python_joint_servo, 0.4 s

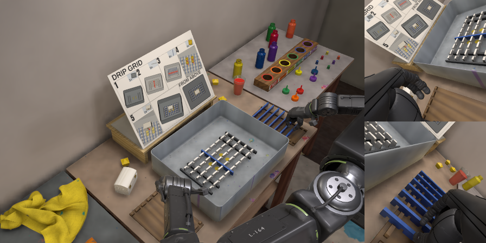R joints -22 59 -8 118 27 -47 36, 394 -338 52, 0 0 -100, 100 4 0, 5, tips 12 26 104, 13 52 105, 5 36 62, -8 33 55, -18 33 50. L joints 98 79 -124 119 64 -31 22, 450 293 162, 0 0 -100, -87 49 0, 44, tips 12 -11 104, 20 -67 105, 5 -68 105, -8 -34 55, -18 -33 50. Torso joints 803. Base. Camera 14 691 1060, 50 -51 -70, -71 -70 0
right.servo_j([-0.375, 1.024, -0.137, 2.067, 0.478, -0.822, 0.630])
right.gripper.move(0.005)
right.move_thumb(0.012, 0.026, 0.104)
right.move_index(0.013, 0.052, 0.105)
right.move_middle(0.005, 0.036, 0.062)
right.move_ring(-0.008, 0.033, 0.055)
right.move_little(-0.018, 0.033, 0.050)
left.servo_j([1.712, 1.382, -2.158, 2.078, 1.114, -0.546, 0.386])
left.gripper.move(0.044)
left.move_thumb(0.012, -0.011, 0.104)
left.move_index(0.020, -0.067, 0.105)
left.move_middle(0.005, -0.068, 0.105)
left.move_ring(-0.008, -0.034, 0.055)
left.move_little(-0.018, -0.033, 0.050)
torso.move(0.803)
base.move(0.000, 0.000, 0.000)

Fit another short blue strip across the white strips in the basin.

right.servo_j([-0.353, 0.987, -0.174, 2.016, 0.452, -0.791, 0.609])
right.move_index(0.013, 0.053, 0.105)
right.move_ring(-0.009, 0.034, 0.055)
right.move_little(-0.018, 0.033, 0.049)
left.move_thumb(0.012, -0.011, 0.105)
